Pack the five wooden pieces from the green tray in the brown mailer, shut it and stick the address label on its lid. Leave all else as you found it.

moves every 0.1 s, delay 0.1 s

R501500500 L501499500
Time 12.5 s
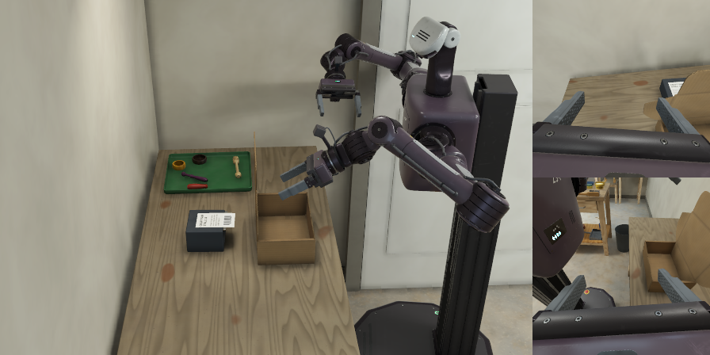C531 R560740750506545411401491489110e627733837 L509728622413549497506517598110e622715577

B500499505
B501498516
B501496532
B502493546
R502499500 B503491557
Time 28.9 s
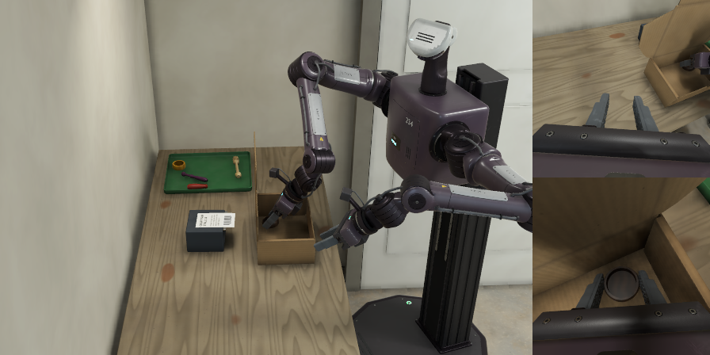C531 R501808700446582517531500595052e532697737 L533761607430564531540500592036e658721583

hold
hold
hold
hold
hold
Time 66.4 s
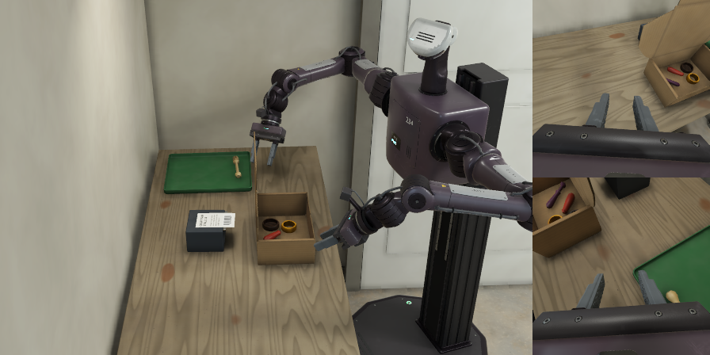C531 R494788760477578442408501539051e577727833 L533760607430564531540500592036e658721583

R479508545499492501500
R479507545500492501500
R479507545500493501500
R480507544499493501500e469490485
R482508542499493500500e463488479
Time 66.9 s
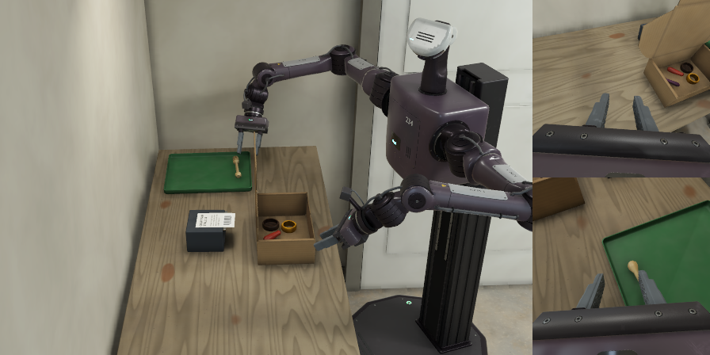C531 R482793785485577438403501524051e568724830 L533760607430564531540500592036e658721583

R484505534500494501500
R488502524501496501500
R496501513
R500500504
R502499500500500500500
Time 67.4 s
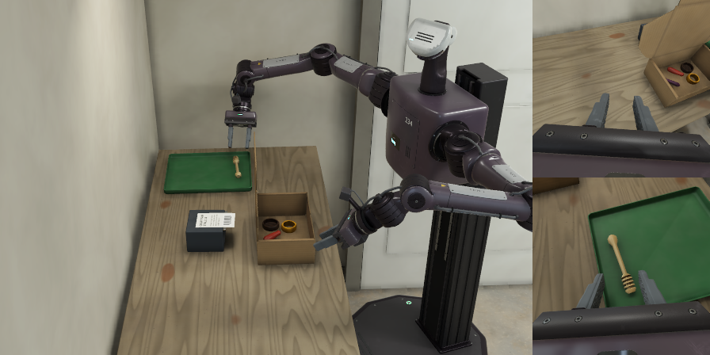C531 R475796801491576436401500515051e553720821 L533761607430564531540500592036e658721583

hold
hold
R501500500
hold
R501503494
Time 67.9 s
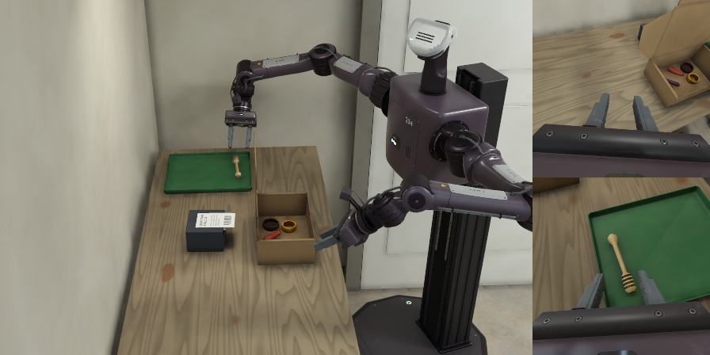C531 R475796801491576436401501515051e552720821 L533760607430564531540500592036e658721583

R500511485
R499518478
R498522475
R498522477500501501490
R499519484
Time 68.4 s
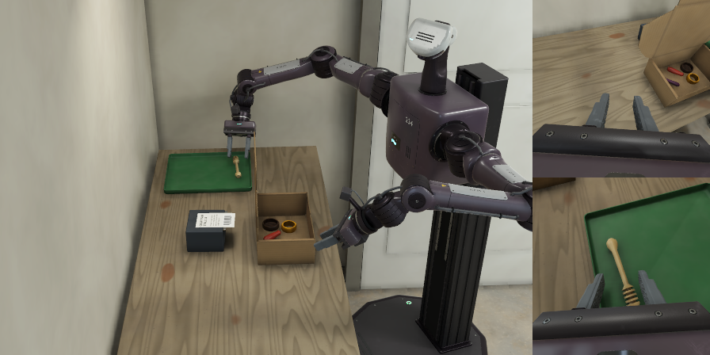C531 R474803793491576436401501515051e553723821 L533760607430564531540500592036e658721583

R501512492500500500500
R501504497
hold
hold
R501499500500500500460
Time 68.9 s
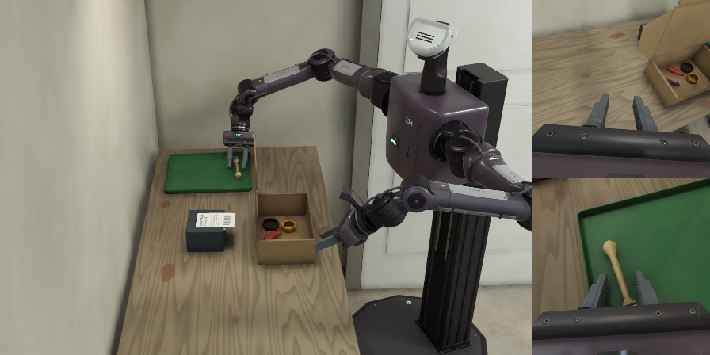C531 R473809788491576436401501515041e552725821 L533760607430564531540500592036e658721583

hold
hold
hold
hold
hold
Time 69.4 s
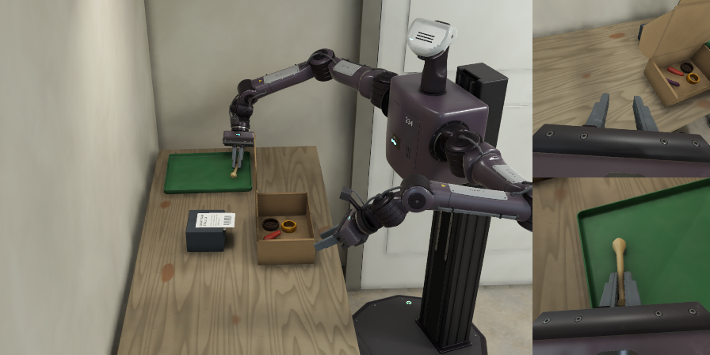C531 R473809788491576436401501515009e552725821 L533760607430564531540500592036e658721583

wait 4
R502499499
hold
hold
hold
R503484503
R506469505500501500500
R515462497501503500500
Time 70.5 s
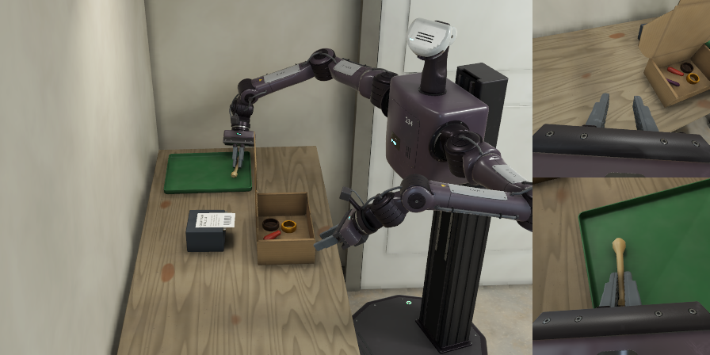C531 R474805789490576436401501515009e555723823 L533761607430564531540500592036e658721583

R524462486502504500500
R531468476502506499500
R535474469502507498500
R537478467502507498500
R537479466502507499500
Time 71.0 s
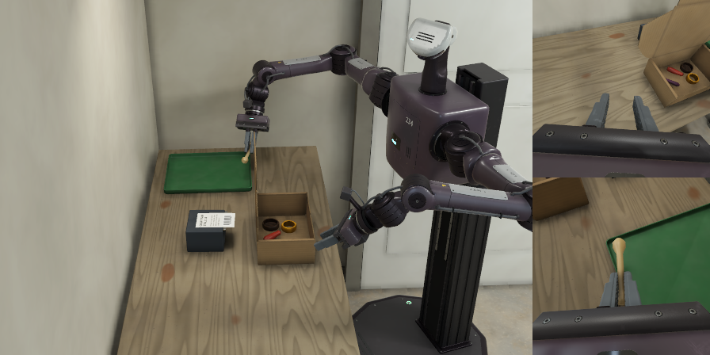C531 R489788778485579440404501526009e575726833 L533760607430564531540500592036e658721583

R536479464502507498500
R534480462502508498500e513509503
R531483459502508498500
R528487456502508498500
R523491453503508498500
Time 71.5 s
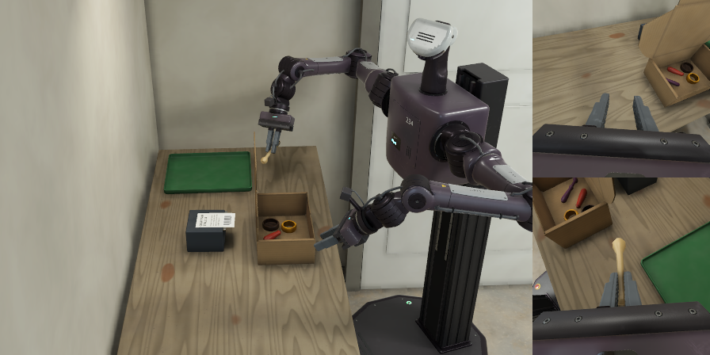C531 R505779759479582446408502540009e583730834 L533761607430564531540500592036e657721583

R518494450503508499500
R513498448502508499500
R509501448502508498500
R505504448502508498500e445471468
R502505448502508499500e444469457
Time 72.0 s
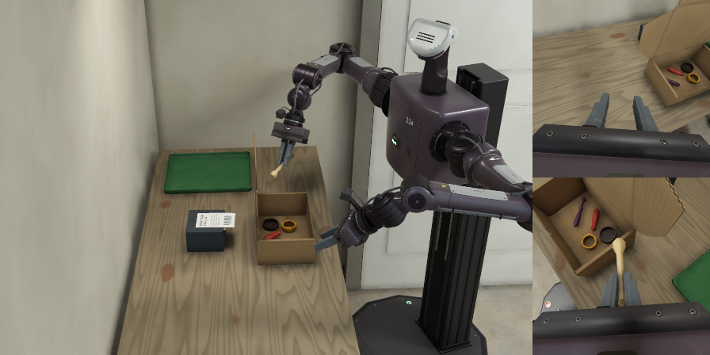C531 R513777728474585455416503554009e558717824 L533761607430564531540500592036e657721583

R501505448502508499500e447472450
R502506448502508499500e451477442
R501506447502508499500e457480436
R502506448502508499500e465484432
R502506449502507499500e474488432
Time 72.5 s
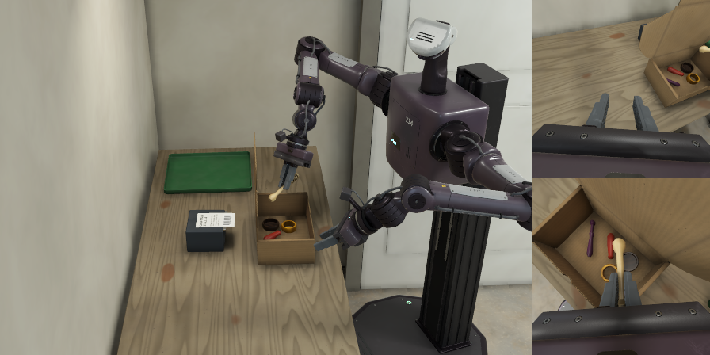C531 R512781698470588464426502567009e532705792 L533761607430564531540500592036e658721583

R502506452502507499500
R502504461502506499500
R502502473501504499500
R501501487
hold
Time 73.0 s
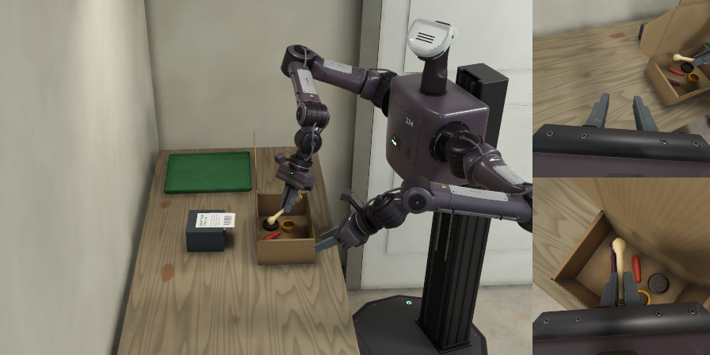C531 R513783677468590471433500574009e526702769 L533761607430564531540500592036e658721583

hold
hold
hold
hold
hold
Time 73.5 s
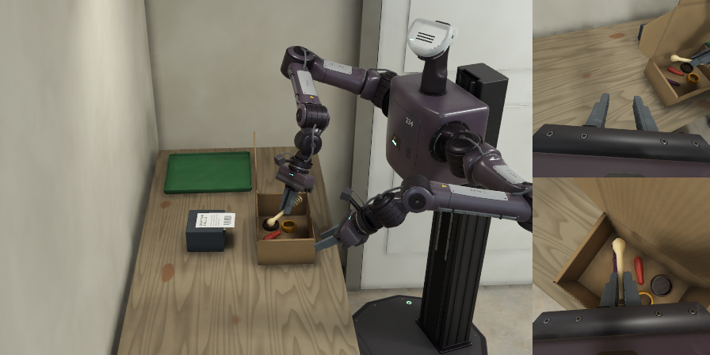C531 R513783676468590470433501574009e526703768 L533761607430564531540500592036e658721583

R500499502
hold
hold
hold
R497513501500500501505
R494527501
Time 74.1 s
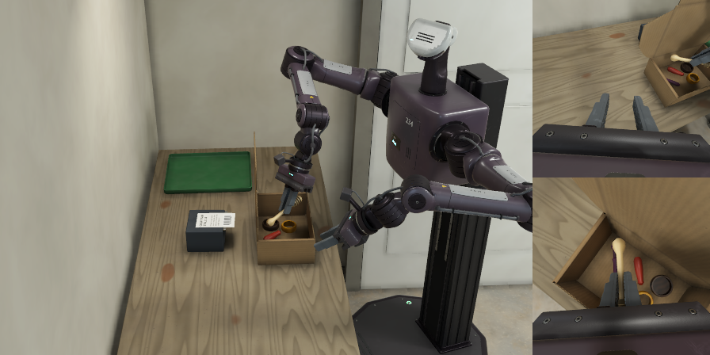C531 R512784677468590470433501574009e526704768 L533761607430564531540500592036e658721583

R493535500
R492538500
R494535501
R496529501
R499522501e498510492
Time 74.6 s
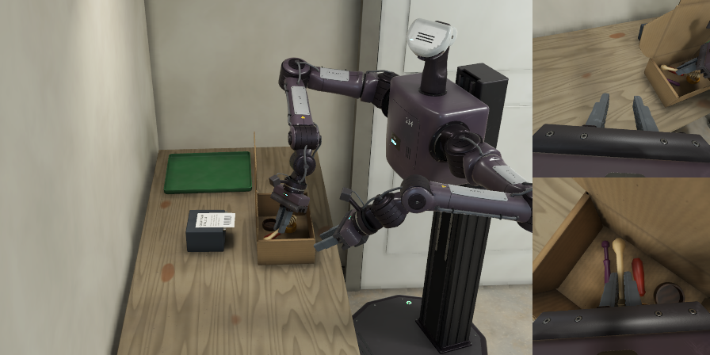C531 R508803676467590471433500574009e524714766 L533761607430564531540500592036e658721583

R500516501500500500510
R500509502500500500507
hold
hold
hold
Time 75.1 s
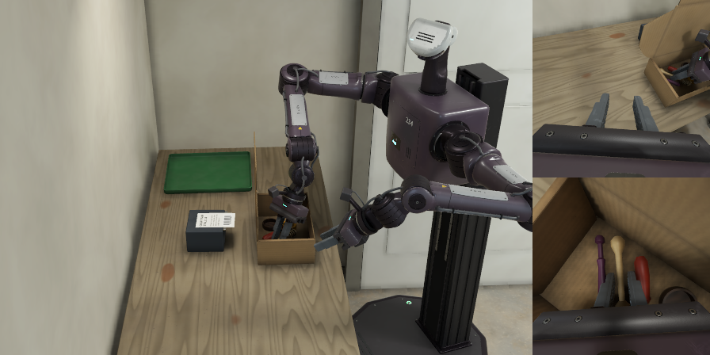C531 R508810676467590471433500574019e523716765 L533761607430564531540500592036e658721583

hold
hold
R501499501
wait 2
R501485501
R502469501
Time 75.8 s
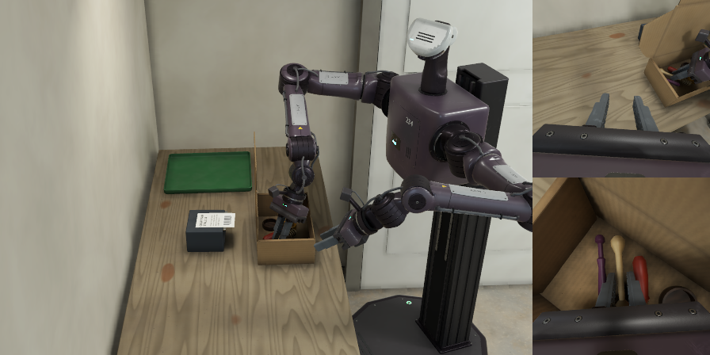C531 R508809677467590471433500574016e523715765 L533761607430564531540500592036e658721583

R503457501
R506451501
R509449503
R512451505e508473505
R516453507
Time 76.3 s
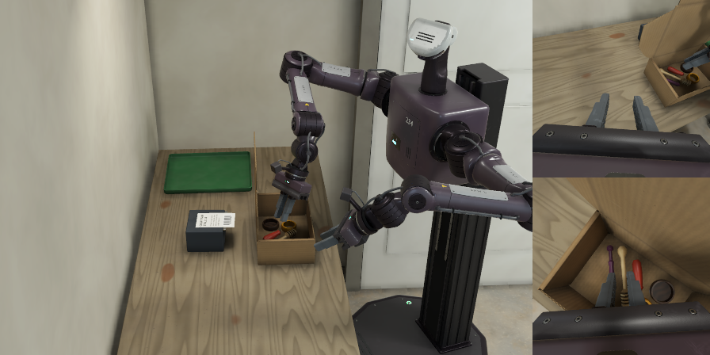C531 R511784677467590470433500574016e527702769 L533761607430564531540500592036e658721583

R519456508
R517466507
R512477505e507484502
R506488503e506487499
hold
